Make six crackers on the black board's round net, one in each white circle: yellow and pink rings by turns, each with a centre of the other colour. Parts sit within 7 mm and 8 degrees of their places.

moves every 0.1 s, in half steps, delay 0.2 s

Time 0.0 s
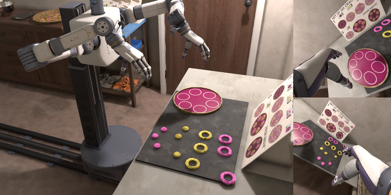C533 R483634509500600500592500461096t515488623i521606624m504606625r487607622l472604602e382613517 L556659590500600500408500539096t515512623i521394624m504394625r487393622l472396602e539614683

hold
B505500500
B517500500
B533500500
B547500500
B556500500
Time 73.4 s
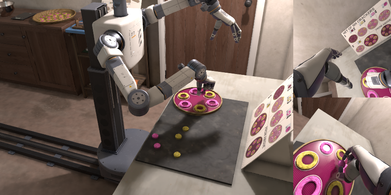C533 R569705578499600500569501573015t517526607i518566608m507545563r490542556l478542551e489674518 L588630576500600500408500539096t515512623i521394624m504394625r487393622l472396602e566601668

R523512524
R512508514500504500500
R506504506
R503502501500502500500
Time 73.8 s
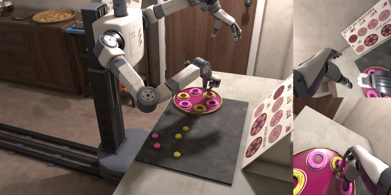C533 R577707586500600500574500568015t517526607i518566608m507545563r490542556l478542551e494675523 L588630576500600500408500539096t515512623i521394624m504394625r487393622l472396602e566601668

hold
hold
hold
hold
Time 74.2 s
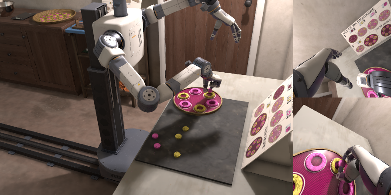C533 R577708586500600500574500567015t517526607i518566608m507545563r490542556l478542551e494676523 L588630576500600500408500539096t515512623i521394624m504394625r487393622l472396602e566601668

R500510500
R500522500
R500526500
R500522500
R500516500
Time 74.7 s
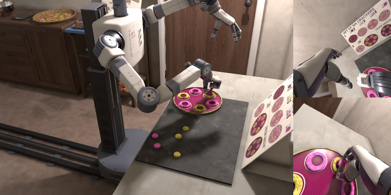C533 R577711586500600500574500567015t517526607i518566608m507545563r490542556l478542551e494677524 L588630576500600500408500539096t515512623i521394624m504394625r487393622l472396602e566601668

R500510500t500503499i500496499r500501500
Rt500501500i500499500
Rt500499500i500501500r500499500
R500498500t500496500i500503499r500499500
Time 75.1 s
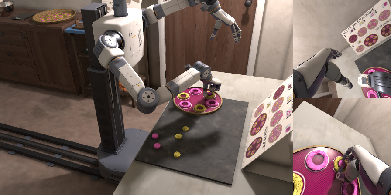C533 R577713586500600500574500567015t517526607i517566608m507545563r490543556l478542551e493678524 L588630576500600500408500539096t515512623i521394624m504394625r487393622l472396602e566601668

Rt499494500i499506500
Rt499494500i499508500m500499505r500499504l501498502
R500500500m500499506l501498505
Rm500500506r500499507l500499504
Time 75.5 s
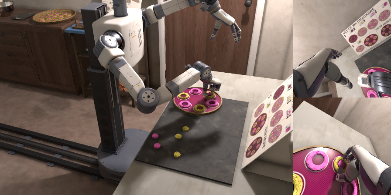C533 R577713586500600500574500567023t516520607i517572608m507545564r490541557l478541551e493678524 L588630576500600500408500539096t515512623i521394624m504394625r487393622l472396602e566601668

R500496500m499500506l500499503
R500488500m499499505r500500504l500500503
R495480496500498500500r500500502l500500503
R490472485500496500500m500500502r500500502l500500503
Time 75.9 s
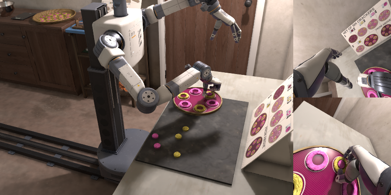C533 R577711586500600500574500567026t516519607i516575608m506543573r490540564l478539557e493677524 L588630576500600500408500539096t515512623i521394624m504394625r487393622l472396602e566601668

R476470470500492500500
R461472451500488500500
R446478432500486500500
R434484413500486500500
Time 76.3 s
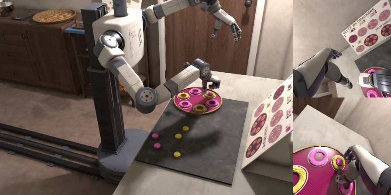C533 R573707581500600500571500571026t516519607i516575608m506544574r490540566l478539559e490675519 L588630576500600500408500539096t515512623i521394624m504394625r487393622l472396602e566601668

R427488406500486500500
R423492403501486502500
R424496405501486502500
R426498404501488502500
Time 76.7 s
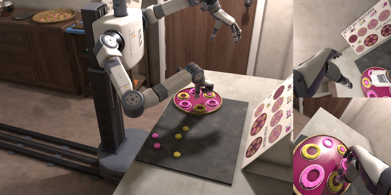C533 R557704560501600500563500578026t516519607i516575608m506544574r490540566l478539559e473671508 L588630576500600500408500539096t515512623i521394624m504394625r487393622l472396602e566601668

R426500404500488500500e409464464
R423502403498486501500
R424504405499486503500
R425506402501486502500
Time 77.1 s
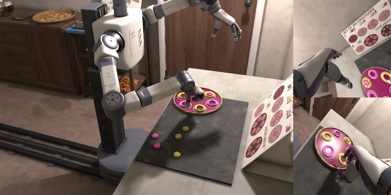C533 R542704541501600499555500583026t516519607i516575608m506544574r490540566l478539559e454665501 L588630576500600500408500539096t515512623i521394624m504394625r487393622l472396602e567601668

R426508404501486502500
R425510402500488500500
R424510405500488500500
R423512403499486503500
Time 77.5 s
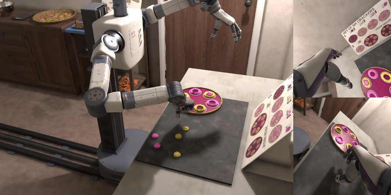C533 R527705522501600500548500588026t516519607i516575608m506544574r490540566l478539559e439658498 L588630576500600500408500539096t515512623i521394624m504394625r487393622l472396602e567601668

R427514406499486503500
R427516406498486501500
R433516412500486500500
R438518422500486500500
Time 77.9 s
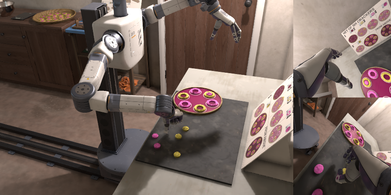C533 R513708505500600500540500592026t516519607i516575608m506544574r490540566l478539559e429650498 L588630576500600500408500539096t515512623i521394624m504394625r487393622l472396602e567601668

R450518439501488502500
R464516456499490503500
R480512472
R489508483498496501500
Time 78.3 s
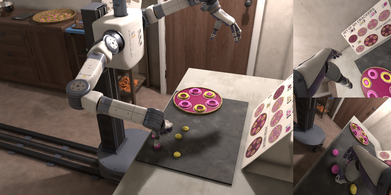C533 R503711492500600500532499595026t516519607i516575608m506544574r490540566l478539559e426648498 L588630576500600500408500539096t515512623i521394624m504394625r487393622l472396602e567601668

R493504492
hold
R500500500
hold
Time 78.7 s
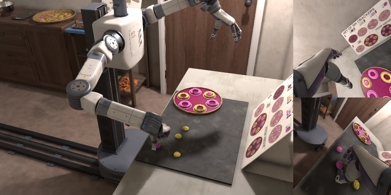C533 R501712490500600500531500595026t516519607i516575608m506544574r490540566l478539559e426649498 L588630576500600500408500539096t515512623i521394624m504394625r487393622l472396602e567601668

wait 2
R501508502
R501516502
R501520502
R500518500
R500512500
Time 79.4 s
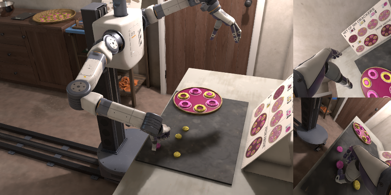C533 R502714490500600500531500595026t516519607i516575608m506544574r490540566l478539559e426650498 L588630576500600500408500539096t515512623i521394624m504394625r487393622l472396602e566601668

R500508500t501506500i501494500e502496499
R500504500500502500500t501507500i500497500
R501500497500504500500t500503499i500497499m500500498r500500499l501500499
R500500500t500506499i500495500m501500500r500500501l501500501
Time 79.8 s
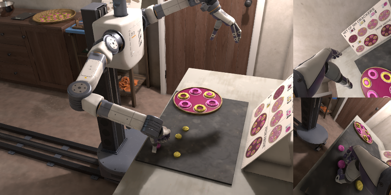C533 R502716490500600500531500595021t517521607i517572608m506544574r490540566l478539559e427649498 L588630576500600500408500539096t515512623i521394624m504394625r487393622l472396602e566601668

Rt501506500m500500501
Rt500501500i500495500m500500501r500500501l500500501
Rt500496500i500499500
Rt500499499i501497499m500500499r500500498l500500499
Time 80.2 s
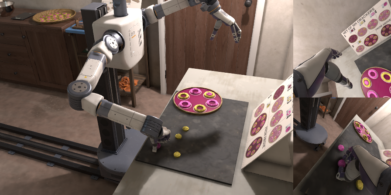C533 R502716490500600500532500595013t517527607i517568608m506544574r490540567l479539560e427649498 L588630576500600500408500539096t515512623i521394624m504394625r487393622l472396602e567601668

Rt500503498i501496498m500500497r500500497l500500497
Ri501495498m500500497r500500497l501500497
Rt500505499m500500497r500500497
Ri500495499m500500497r500500497l501501497
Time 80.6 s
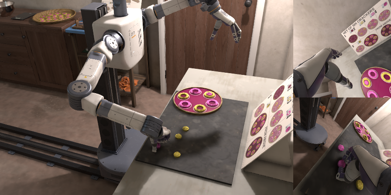C533 R502716490500600500532500595014t517526606i518566607m506544572r490540564l479539558e427649498 L588630576500600500408500539096t515512623i521394624m504394625r487393622l472396602e567601668

R500496500t500503499m500500497r500500497
R500490500t500501499i500497499m500500497r500500497l500500498
R502480503500502500500m500500497r500501498l500501499
R505472513500504500500m500500499
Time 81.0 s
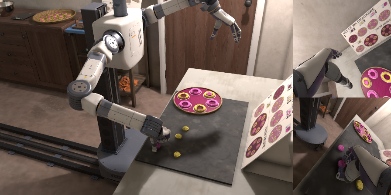C533 R502716490500600500532500595014t517526607i517566608m506544568r490540561l479540555e426649498 L588630576500600500408500539096t515512623i521394624m504394625r487393622l472396602e567601668

R513466532499506498500r499501500
R522466552500508500500
R532468574500510500500
R539474591502510499500
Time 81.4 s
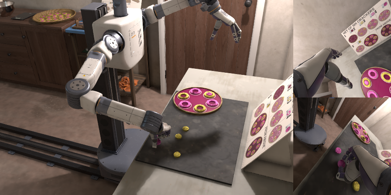C533 R503710494500600499535500594014t517526606i517566608m506544567r490541560l479541554e424646498 L588630576500600500408500539096t515512623i521394624m504394625r487393622l472396602e567601668

R541478603502508499500m500500501l500499501
R543484606502508499500
R545488605500510500500
R545490605500510500500
